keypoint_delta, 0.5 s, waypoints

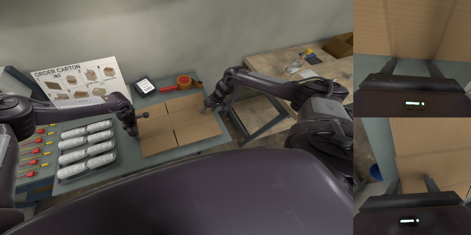R 194 676 430, -23 97 -7, -93 -24 -27, 64. L -240 701 300, -3 100 -2, 29 -1 -96, 80. Base. Head -17 60. Camera 714, 0 87 49, 100 0 0

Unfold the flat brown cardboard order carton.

R494455499470500492484487495 L503499502510499498507499507 B500500500
